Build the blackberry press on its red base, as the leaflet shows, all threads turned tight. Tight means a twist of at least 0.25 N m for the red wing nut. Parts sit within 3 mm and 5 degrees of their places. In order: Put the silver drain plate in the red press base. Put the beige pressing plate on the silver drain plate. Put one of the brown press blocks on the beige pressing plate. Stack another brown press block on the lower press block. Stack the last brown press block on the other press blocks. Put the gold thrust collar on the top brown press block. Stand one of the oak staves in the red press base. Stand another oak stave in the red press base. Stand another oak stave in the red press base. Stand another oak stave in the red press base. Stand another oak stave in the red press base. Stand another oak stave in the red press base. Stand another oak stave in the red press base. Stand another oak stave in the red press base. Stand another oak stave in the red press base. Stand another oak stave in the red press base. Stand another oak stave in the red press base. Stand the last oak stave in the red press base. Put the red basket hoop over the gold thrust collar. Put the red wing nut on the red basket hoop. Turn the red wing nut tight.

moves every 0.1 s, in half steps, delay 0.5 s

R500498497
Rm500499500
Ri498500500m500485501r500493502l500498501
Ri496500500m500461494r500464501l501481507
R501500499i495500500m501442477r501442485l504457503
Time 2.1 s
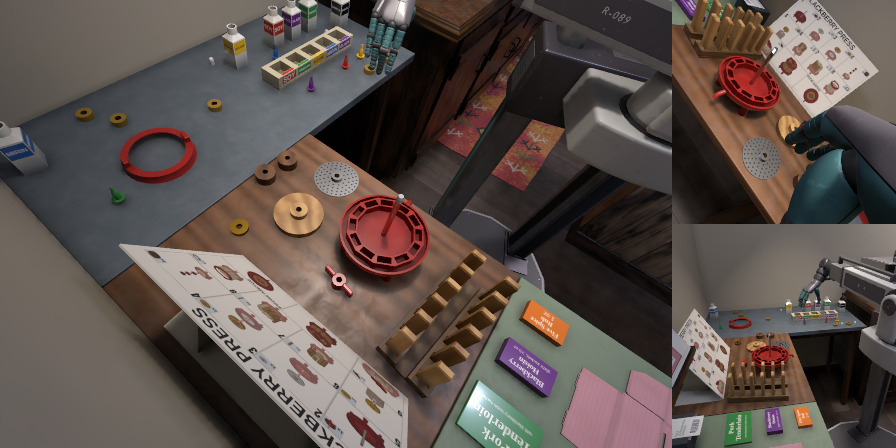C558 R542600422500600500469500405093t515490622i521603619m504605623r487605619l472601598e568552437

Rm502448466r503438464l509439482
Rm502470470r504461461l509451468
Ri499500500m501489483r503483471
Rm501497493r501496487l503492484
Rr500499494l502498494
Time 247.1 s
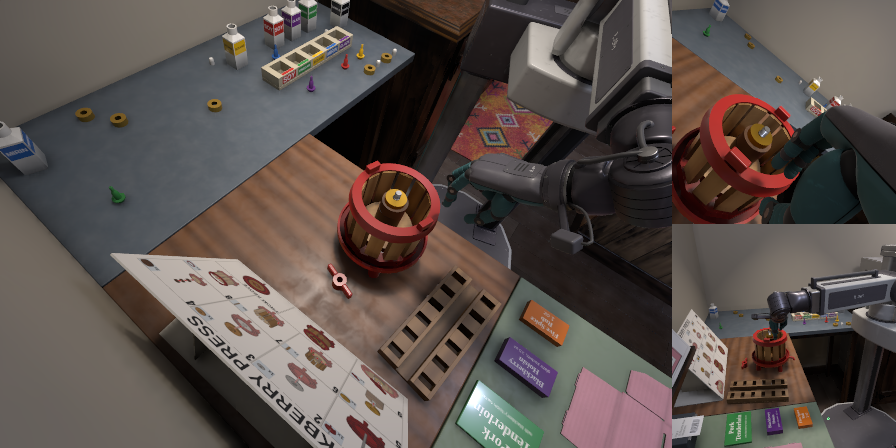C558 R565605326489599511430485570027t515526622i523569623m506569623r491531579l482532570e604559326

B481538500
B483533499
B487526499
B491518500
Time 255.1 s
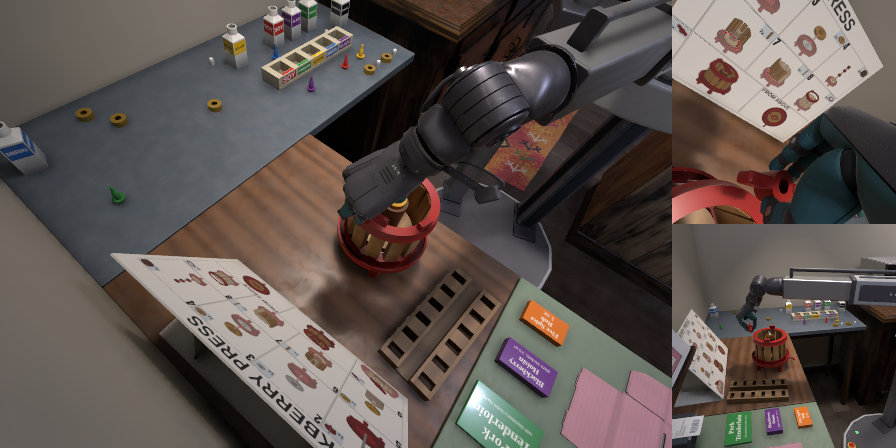C558 R526606325497594535417517447020t515527622i524563623m506561623r492528565l483531556e567555336

hold
R499500499
hold
hold
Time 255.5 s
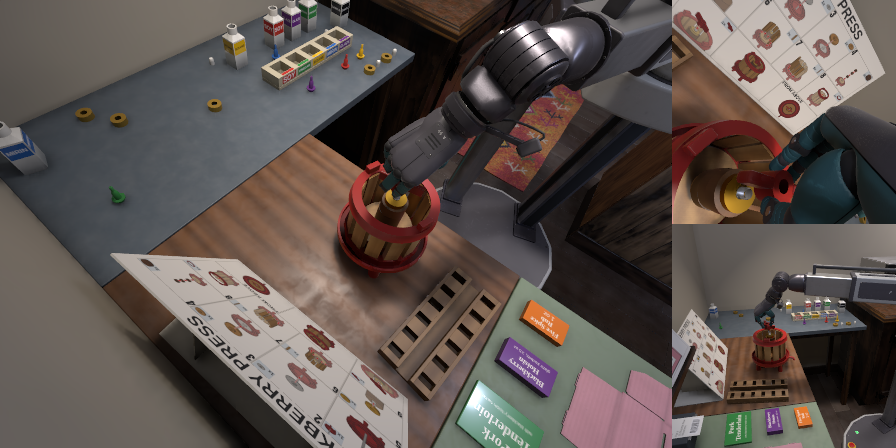C558 R540604337493594533425517437020t515527622i524563623m506561623r492528565l483531556e582552352

R500504497499500501500
R500508500495500503500
R499510501495500503500
R500510500495500503500
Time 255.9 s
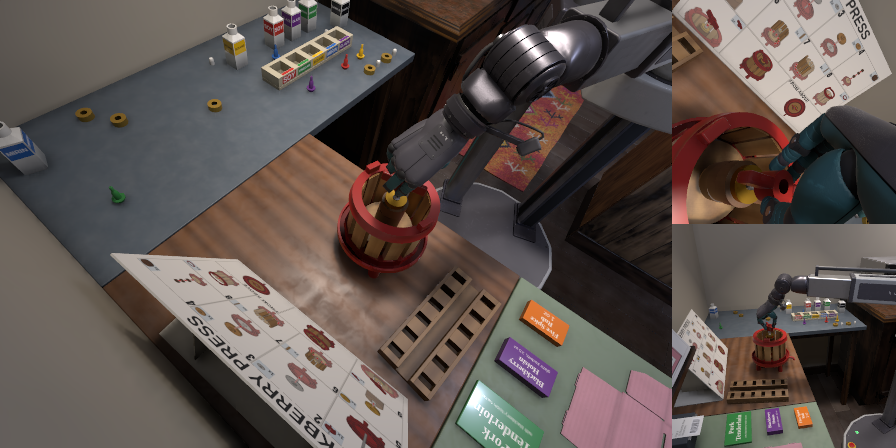C558 R541606338493594534426518435020t515527622i524563623m506561623r492528565l483531556e584554354

R500508500
R500508500
R500508497
R500508497
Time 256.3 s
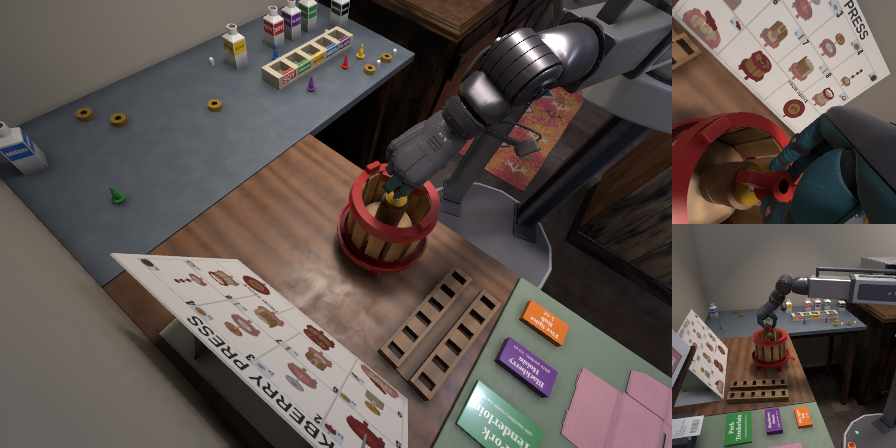C558 R540607338492595531426515435020t515527622i524563623m506561623r492528565l483531556e584555355

R500508497
R500506500
R500502500
hold
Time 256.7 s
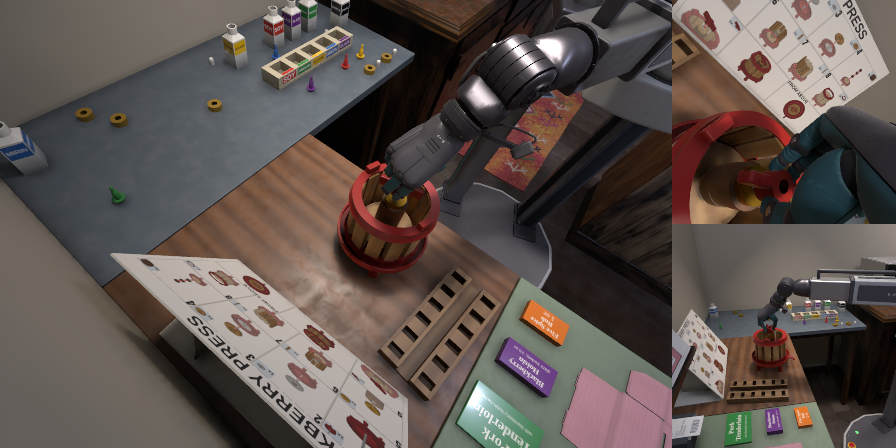C558 R540609338491595530426513435020t515527622i524563623m506561623r492528565l483531556e585557356

hold
R499502499500504500500
R499502499500518500500
R499502499500532500500
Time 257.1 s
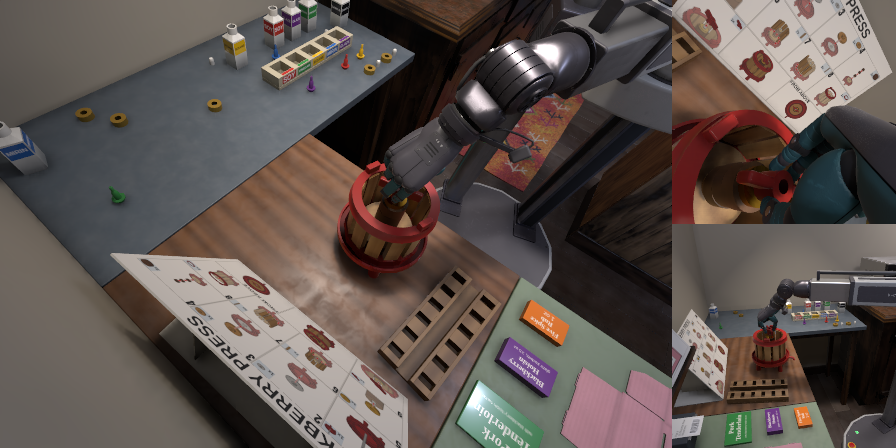C558 R540610338490595530426513434020t515527622i524563623m506561622r492528565l483531556e585558356

R497502500500536500500
R497502500500536500500
R497502500500536500500
R497502500501538499500
R497502500503538500500
R499502501501536501500
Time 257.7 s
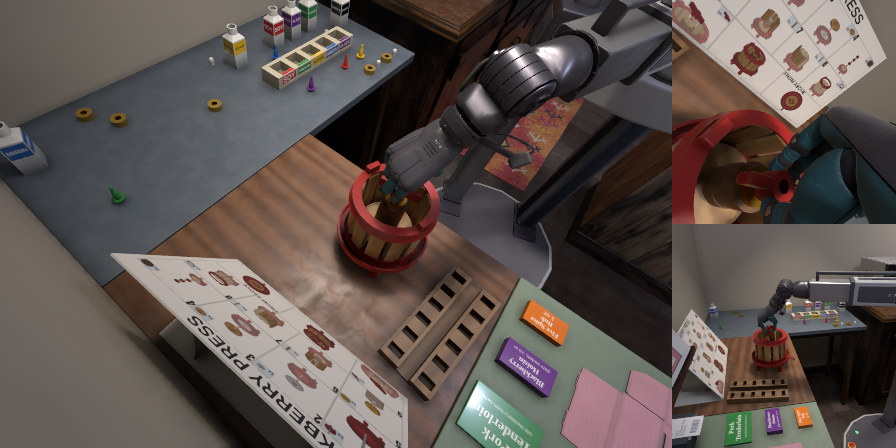C558 R540611338494595530418513445020t515527622i524563623m506561622r492528565l483531556e585559354

R499502501500536500500
R499502501500532500500
R500502500500520500500
hold
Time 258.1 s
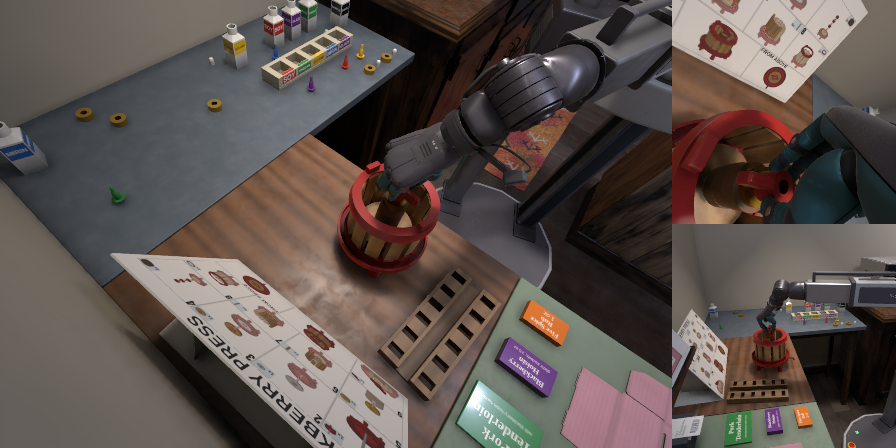C558 R540611338503595530406513469020t515527622i524563623m506561622r492528565l483531556e584558348

hold
R500504500t501513496i499492498m500494497
Rt500503500i500498500m500499500r500500499
Rt500499500i500501500m500501500r500500499
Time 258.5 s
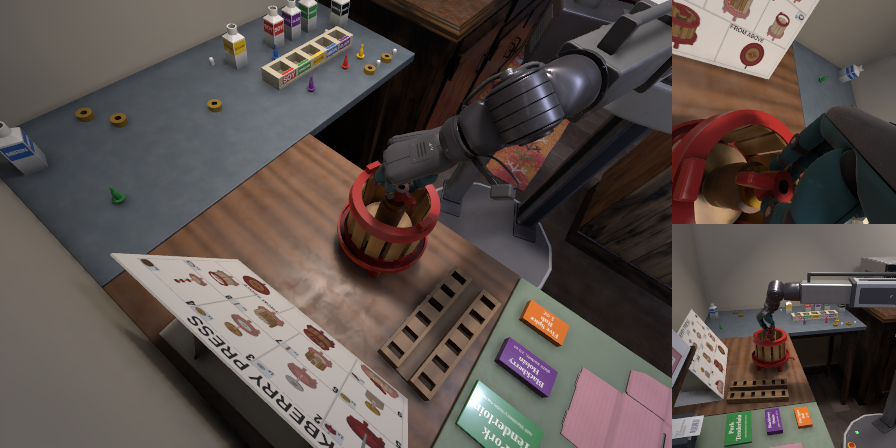C558 R540611339510595529401513492020t515527622i524563623m506561622r492528565l483531556e582559343

R501502499r499500500
R506500500493500510500i500501500m500501500r499500500
R508496500487500521500t500499500i500503500m500501500r500500499
R511492499486500525500t500497500i500504500m500504500r500500499
R511492497484500526500t500493500i500510500m500511500r500500503l500500506
R510492495484498526500t500491500i500512499m500515499r500501506l499500505
R505494494484498526500t500490500i500511500m500517499l499500507
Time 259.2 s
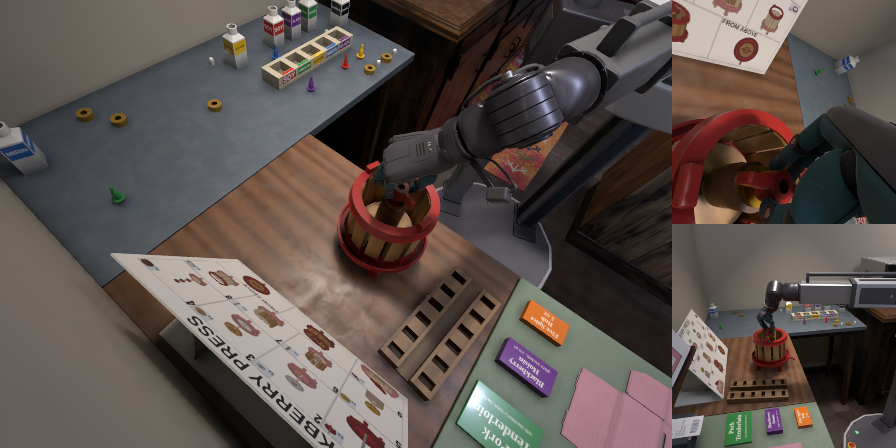C558 R540611339512595528401513498023t515525622i524565623m506562623r492528565l483531556e582559342

R503494494484498526500t500489500i499510500r499503506l500499507
R498492493484498526500t500493500m500505500r499502507l500501509
R497494492484496523500t500497500r500501503l500501505
R494494489486496522500r500501503
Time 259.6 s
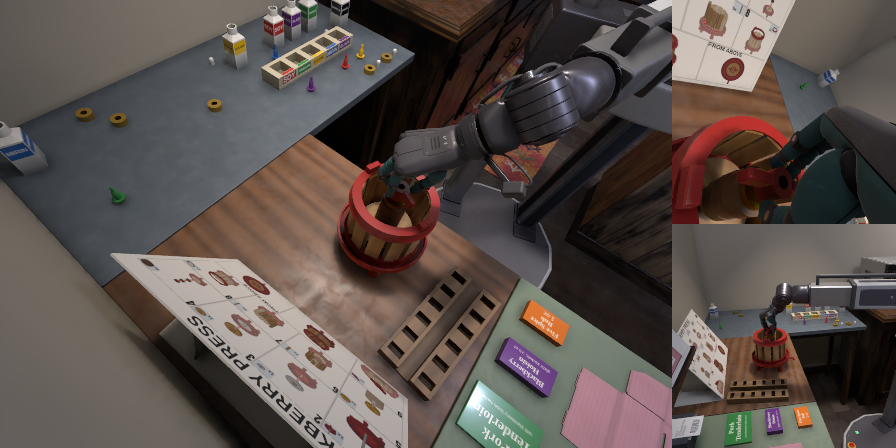C558 R541610338495598518400495498031t515523622i524569623m506568623r492528566l483531557e592561348

R473496476492498515500t500501500l500501502
R449500467497498506500
R435502482r500500501l500501502
R434502511
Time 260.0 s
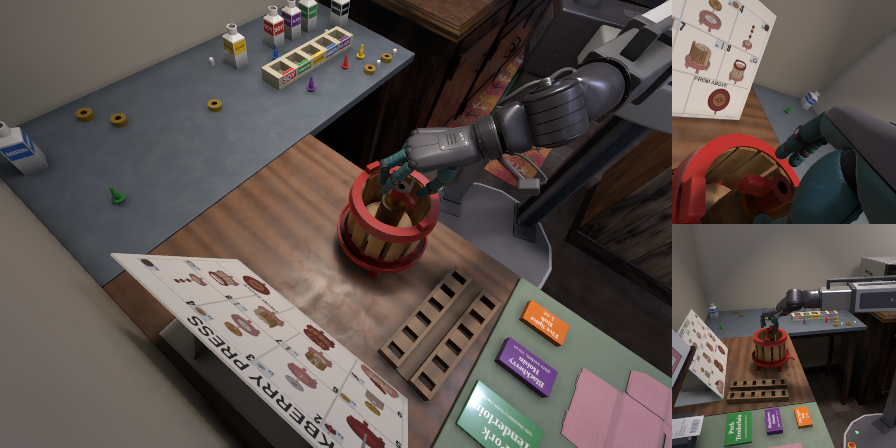C558 R541608337475597506403475498058t515511622i524583623m506584622r491531574l482531566e600565352

R451500539t501502500
R475500558
R508502563t496502499
R534504558t493500499
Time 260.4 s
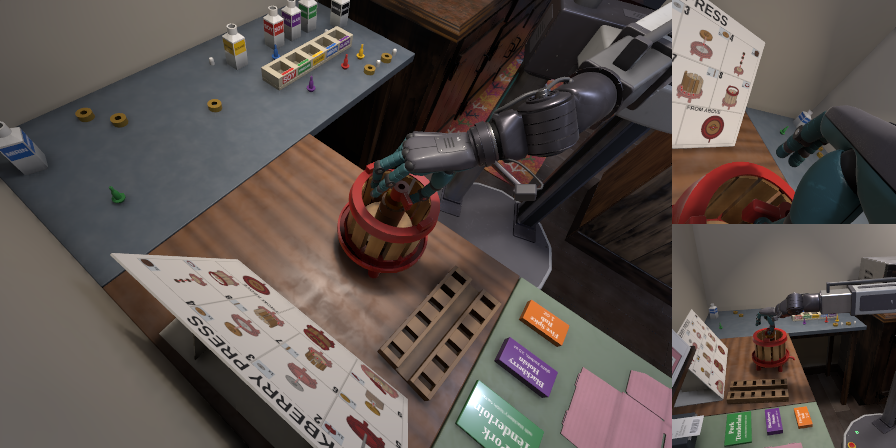C558 R535607332465594499406465498059t514510622i523584623m506584623r491532578l482532569e598568351

R555504531t493498499
R565502502t495496500
R556502470
R538502446t499496500
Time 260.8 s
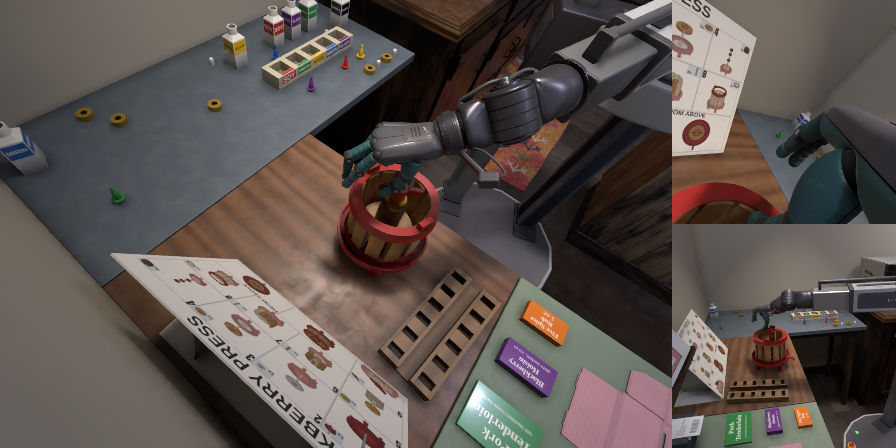C558 R525606339465594499406465498057t521512622i523584623m506584623r492532578l482532570e589568356

R508502437t501496500
R480502439
R454502456t504498501
R438502479t505500501
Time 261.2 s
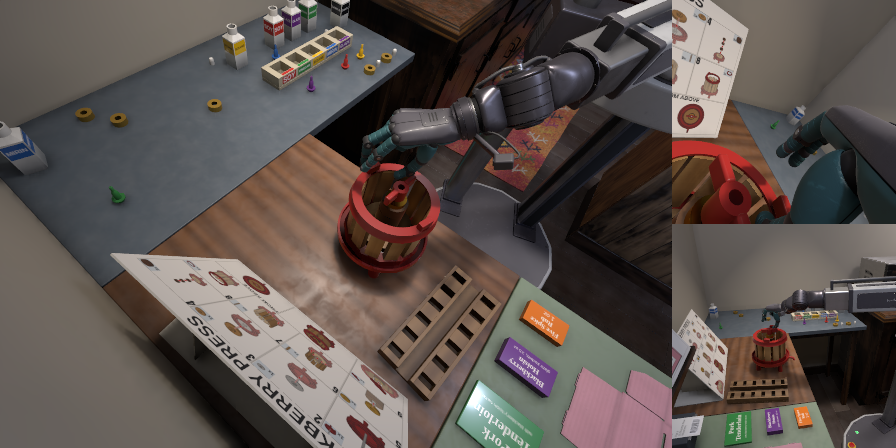C558 R535607346465594499407465498055t513514621i523584623m506584623r492532578l482532570e600568363

R438500512t505501501
R451500539t503503500
R478500558
R506502565t496503499
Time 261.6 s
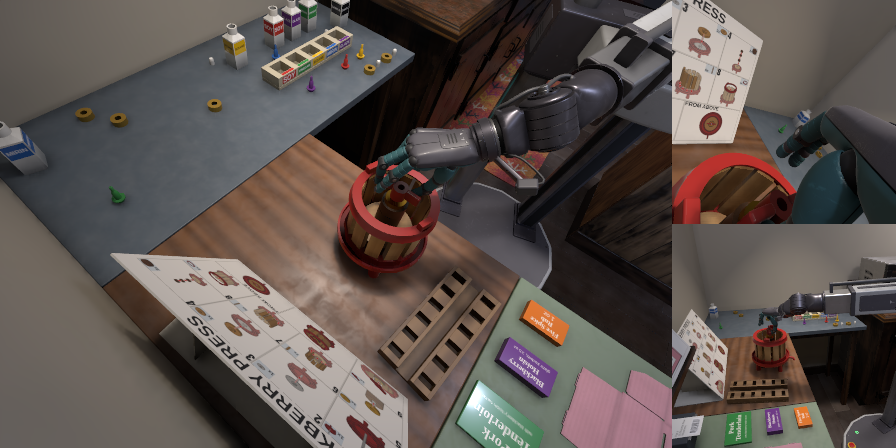C558 R539607336464593499407464498059t510510621i523584623m506584623r492532578l482532570e601568353

R536504556t493501499
R556506534t491499499
R564504501t494497500
R559502470t496496500
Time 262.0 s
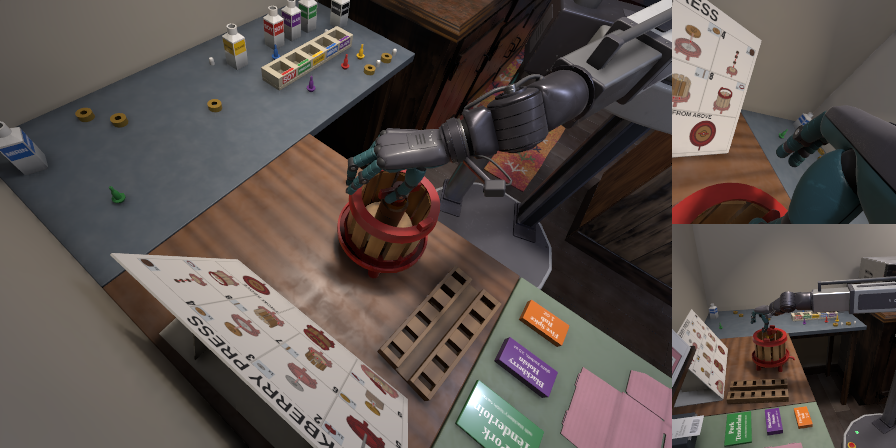C558 R525607336465594499406465498061t520508623i523584623m506584623r492532578l482532570e590568353

R537502447t498495500
R509502436
R477502439t502497500
R454500453
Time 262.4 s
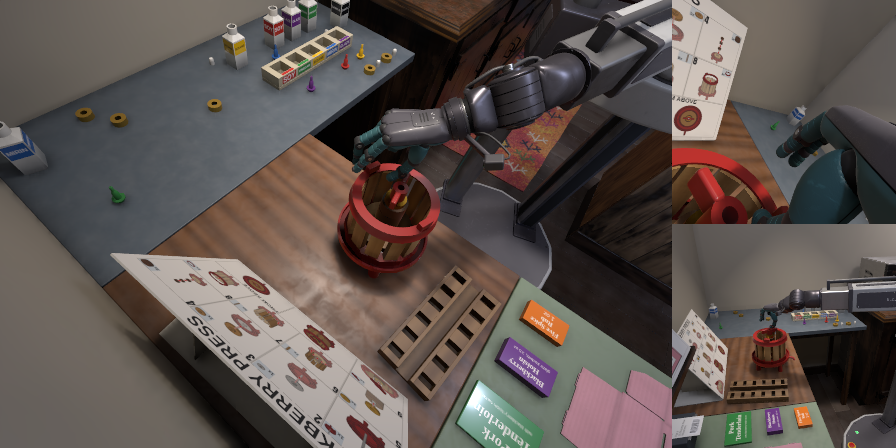C558 R531607347465594499406465498054t516515622i523584623m506584623r492532578l482532570e596568363

R440500483t505500501
R437502513t505501500
R453502541
R476500559t501503499
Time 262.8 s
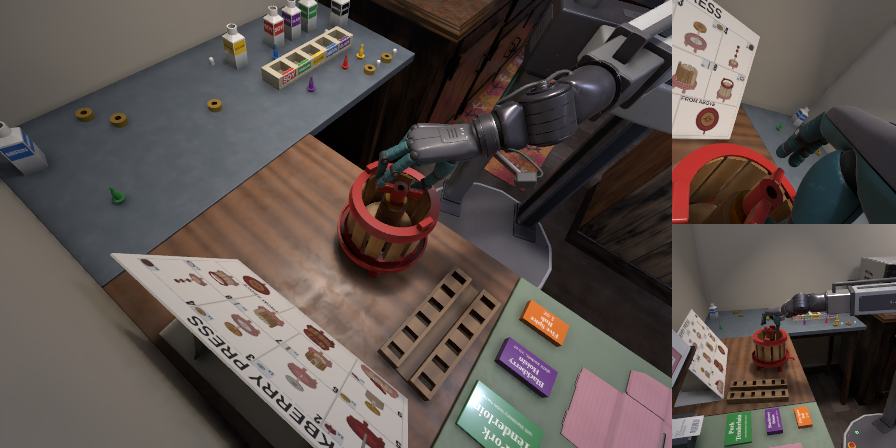C558 R539608338464593499407464498058t510511621i523584623m506584623r492532578l482532570e603569356

R508502563500498500500t496503500
R534506555501492501500t493501500
R555506528501484501500t491499500
R566504495501476501500t493497499
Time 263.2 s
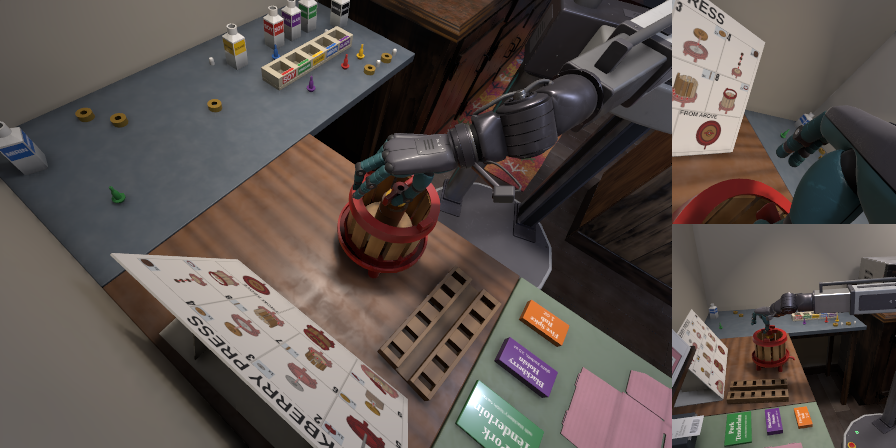C558 R529607332465594499406465498061t514508622i523584623m506584623r492532578l482532570e592569351

R558502463500472500500t495496499
R538502440500472500500
R509502430500472500500t500497500
R481502432500472500500t503498500
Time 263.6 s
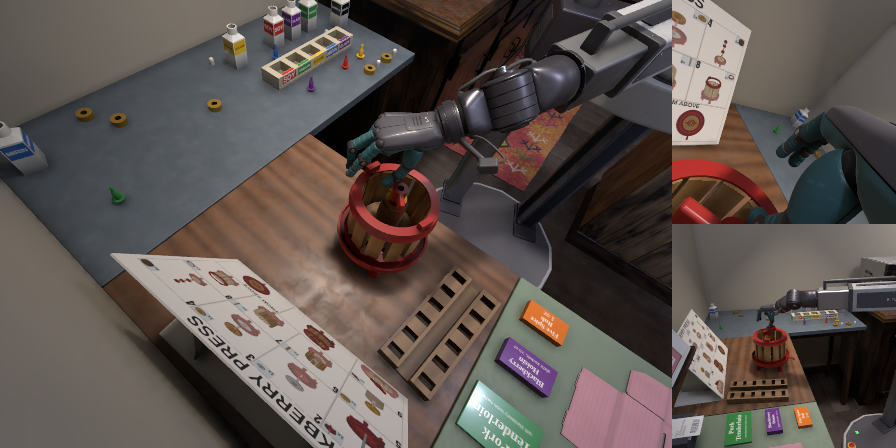C558 R528607345465594498406465496054t519514622i523584623m506584623r492532578l482532570e593568362

R455502451499472499500t505500500
R441502476497472500500t506501500
R441500509497474500500t504501500
R452500535500474500500
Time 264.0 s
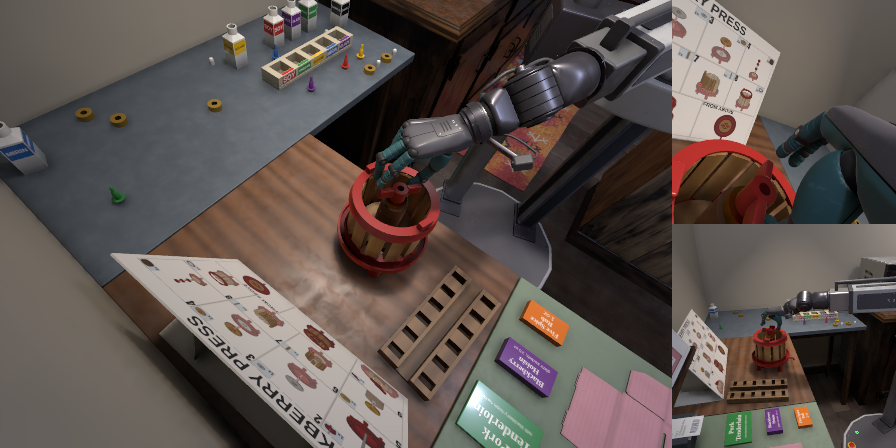C558 R539608339466594492409465478056t510513620i523584623m506584623r492532578l482532570e602569365

R480502555500472500500t496501500
R509506562499470501500t492499500
R537508549499470501500t491496500
R558504525499472501500t493496500
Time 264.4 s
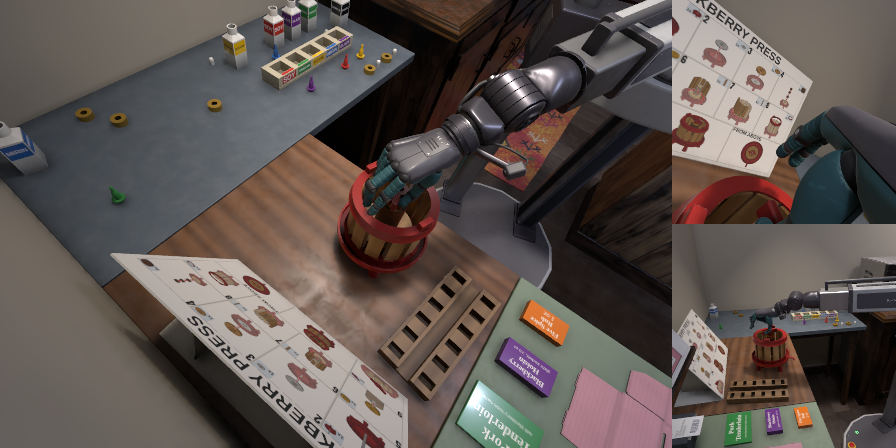C558 R532608328469594485416465459059t515510621i523584623m506584623r492532578l482532570e591569362

R568502494500472500500
R563502468500472500500t498497500
R541502454500472500500
R523500453500474500500t503498500
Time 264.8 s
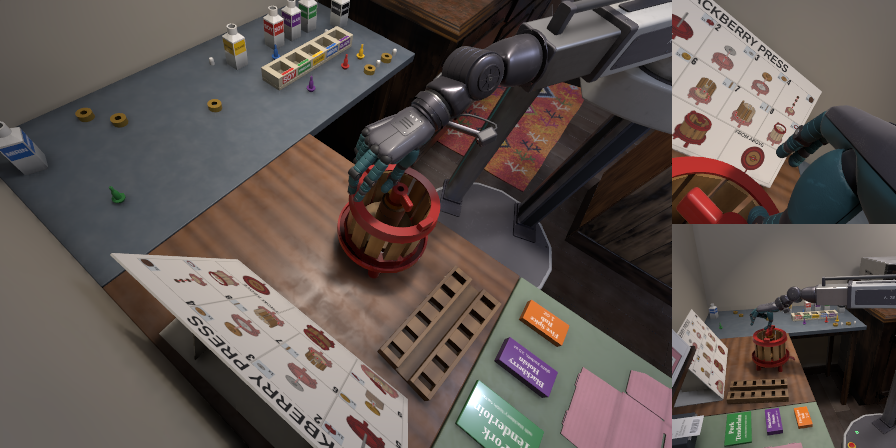C558 R528608337473594478426465443054t519514621i523584623m506584623r492532578l482532570e582569376

R508500470500484500500t504499500
R502500491t505499500
R498500517t504500500
R495500536t503500500
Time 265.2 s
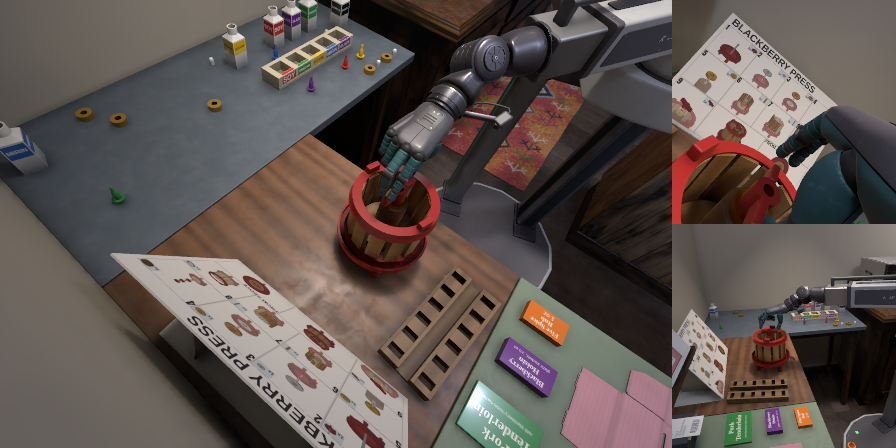C558 R541608337477593472440464429057t511512621i523584623m506584623r492532578l482532570e589569381

R486502539t501502501
R482502529t500502501
R487500515
R495500503501500499500
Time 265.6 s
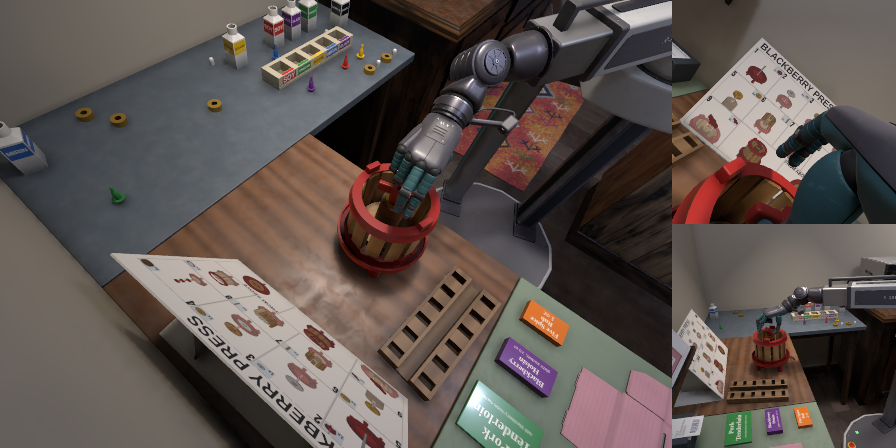C558 R544608331480593470449464422060t513509621i523584623m506584623r492532578l482532570e588569379

hold
R500500497500500500500
R500500497
hold
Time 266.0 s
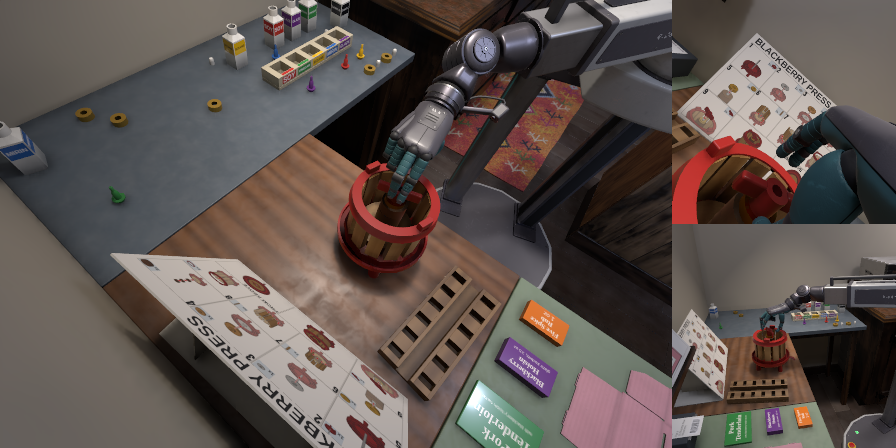C558 R542608339480593470449464422059t515510621i523584623m506584623r492532578l482532570e586569385

hold
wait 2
R500502497
hold
R500500497
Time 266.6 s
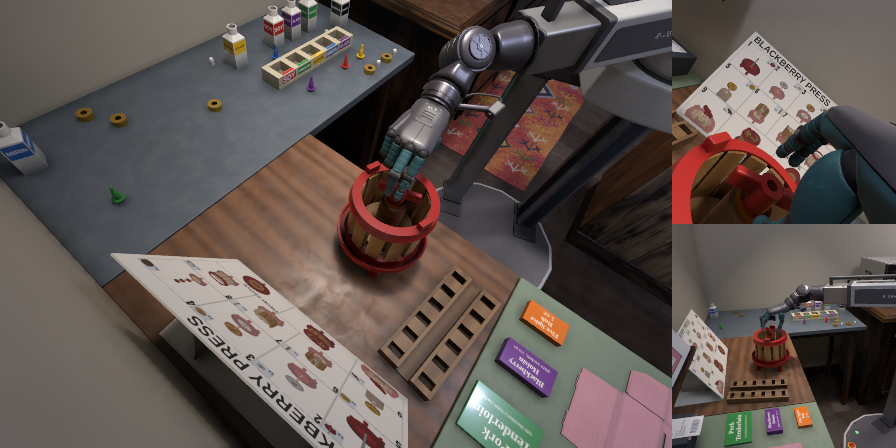C558 R541608340481593470449464422058t515511622i523584623m506584623r492532578l482532570e585569386

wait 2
R498502496505500497500t500502500m500497500
R498504493511500494500t500504500i500498499m500495500
R498504493514500491500
R500506494515500489500t500504500i500497500m500496500
R498506493514500491500i500495500m500496500
R498504493514500491500i500494500m500496500
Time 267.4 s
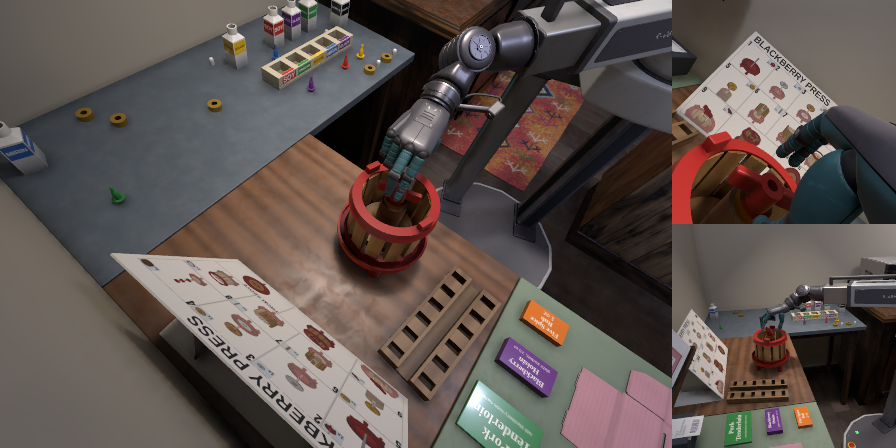C558 R541608339481593470449464422058t515511622i523584623m506584623r492532578l482532570e585569385

R498504493514500491500t499502500m500496500
R498504493515500492500t499502500i500495500m500496500
R498506493516500491500t500502500i500495500m500496500
R498506493515500489500t500503500m501496500
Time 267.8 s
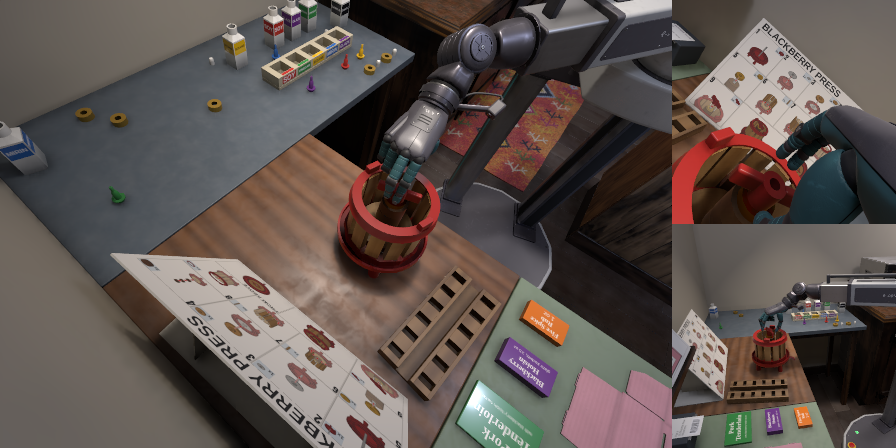C558 R541609339487597479447475419051t515514622i523582623m506579623r492532578l482532570e582567382

R498504496512500492500t500503500i500496500m501496500
R498502496511500494500t500504500m500496500
Rt500504500i501497500m500496500
Rt500505500i500497500m500496500
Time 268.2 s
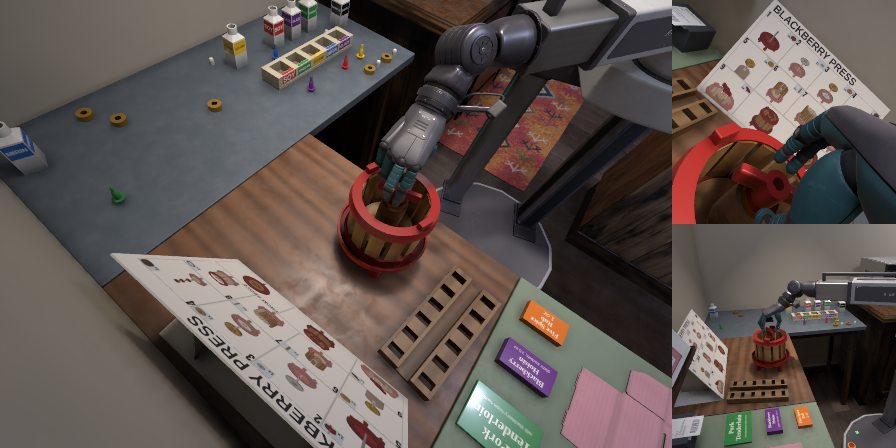C558 R541611338493599489446487417043t515517622i523576623m506574623r492532578l482532570e579564377

Rt500505500i500497500m500496500
Rt500505500i500497500m500496500
Rt500505500i500496500m500496500
Rt500499500m500496500
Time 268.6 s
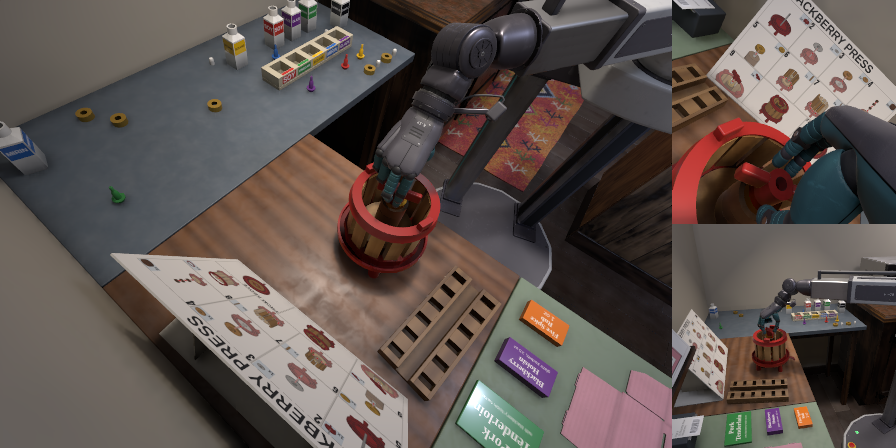C558 R540612338500600499445499416035t515520622i523570623m507569623r492532578l482532570e575561373

Ri500496500m500501500
Ri500496500m500501500
Ri500496500
Ri500496499
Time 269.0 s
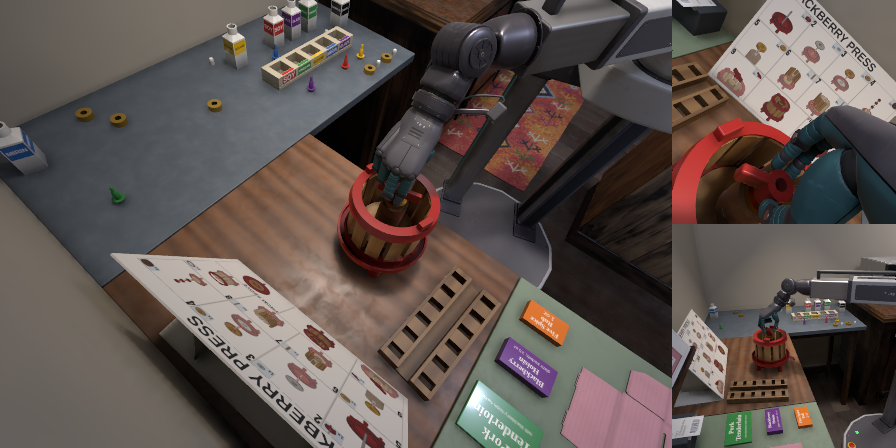C558 R540612338500600500445500416026t515525622i523567623m506564623r492532578l482532570e575561372

Rt501510498m500496499r500499498l501500499
Rt501516496i499494499m499493498r500499496l501499496
Rt501517495i499494498m499493497l502499496
Rt501518495i498491498m499492497r500499496l502499496
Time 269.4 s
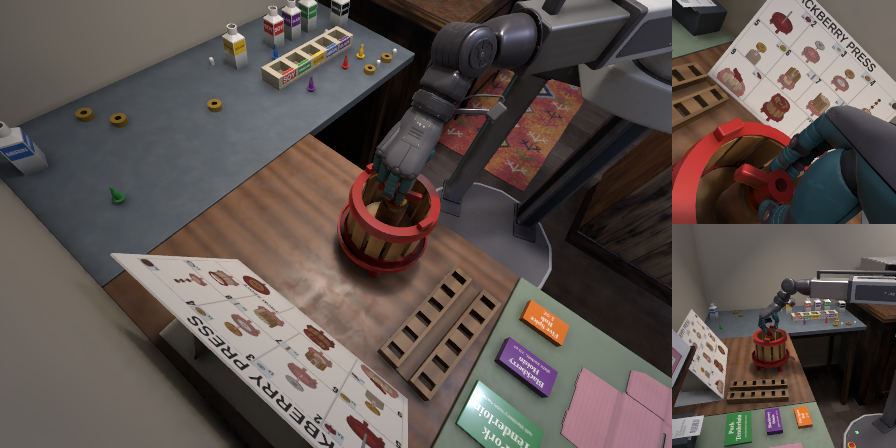C558 R540612338500600500445500416024t515524622i524563623m506564623r492532578l482532570e575561372

Rt502521493i498489497m500490496r500499496l502500496
Rt502522492r500499496l501499496
Rt502524491i498487496m500488495r500499496l501499496
Rr500499496l500499496
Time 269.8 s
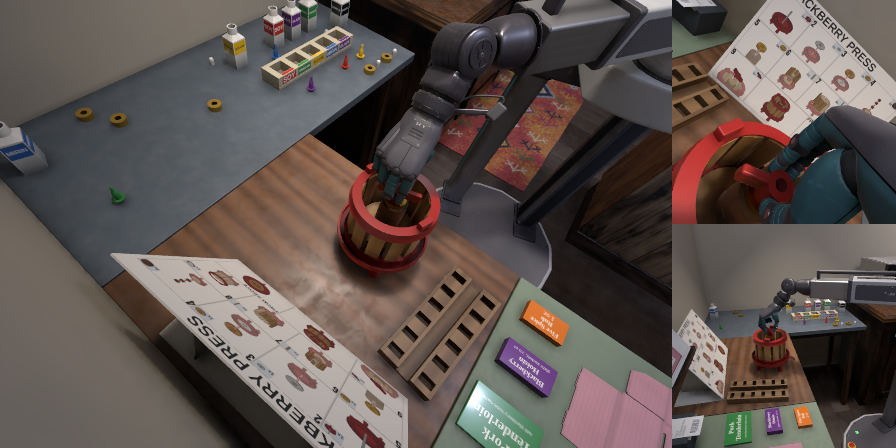C558 R540612338500600500445500416021t515525622i524561623m507562623r492531578l482532570e575561372

Rr500499496
Rr500499496l500500498
Rr500499496l501501498
R499500499500514500500
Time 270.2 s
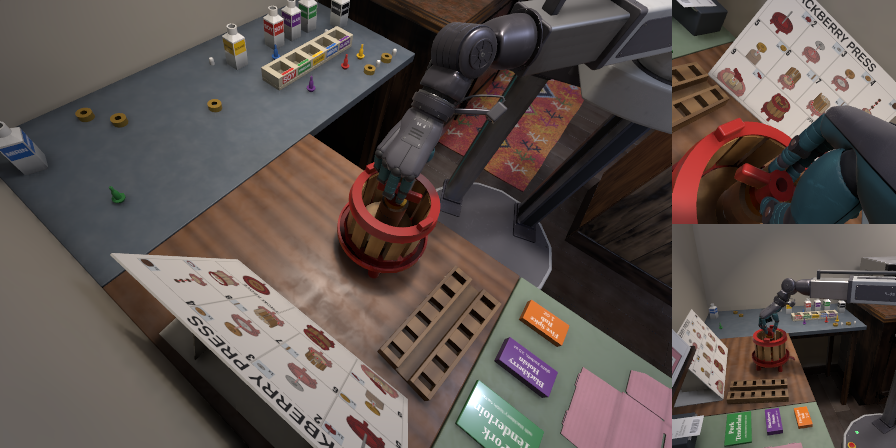C558 R541612338500600500445500416019t515527622i524561623m506562622r492530573l483531564e575561372

R499500499501534499500r500500496l500501499
R499500499500544500500
R499500499501546501500
R500500500501546501500
R500500500500546500500
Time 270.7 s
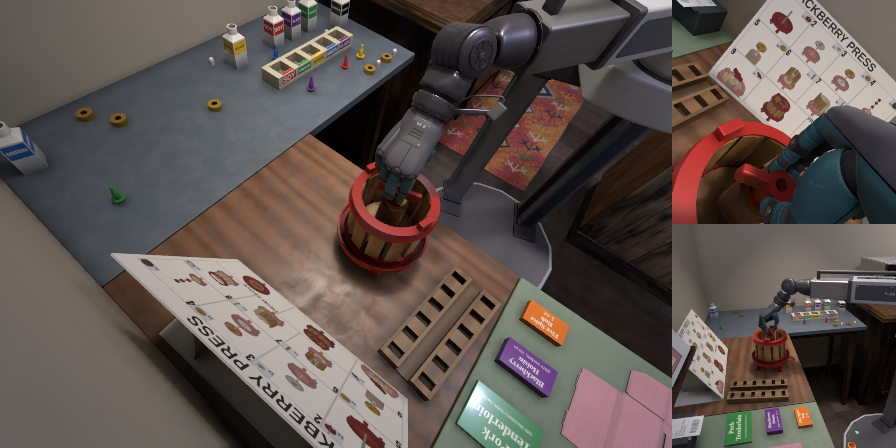C558 R540612338501600500444500417019t515527622i524560622m507561622r492528567l484531558e575561372

R500500500500540500500
R500500500500534500500t506523492i497489497r500501498
R500500500500530500500
R499500499501530501500t507526490i497487496m499486494
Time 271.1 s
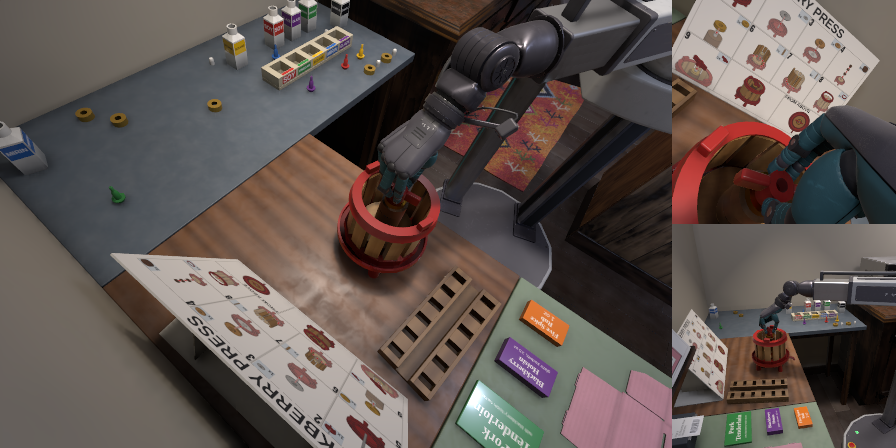C558 R540612338501600500420501439018t513527622i524560622m507562623r492528565l483531557e581561369

R500500500503530500500t507530488i497485495m499484493
R501500499501530499500t508533486i497484495m498483492
R500500497500530500500
R500500500500530500500
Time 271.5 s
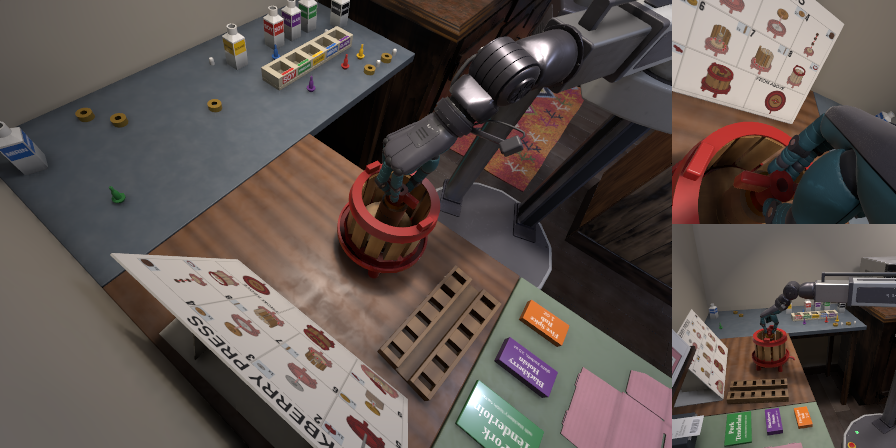C558 R540612338501600499406500465019t513527622i524560622m507562623r492529564l483531557e586561364

R500500500500530500500t510532485
R500500500500530500500
R500500500500530500500
R501500499501530499500
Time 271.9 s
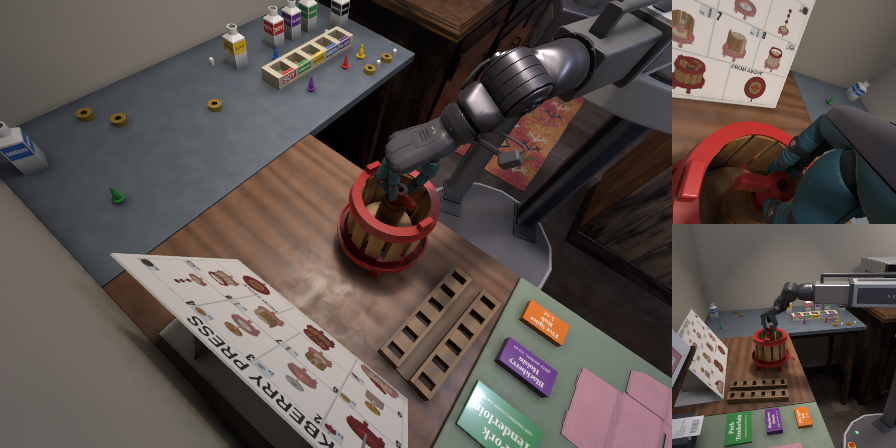C558 R540612338501600500401501484018t512528622i524559622m507562623r492529564l483531557e588561359

R501500499501530499500
R500500500500530500500
R500500500500524500500t512532486i496484495
R501500499501516499500
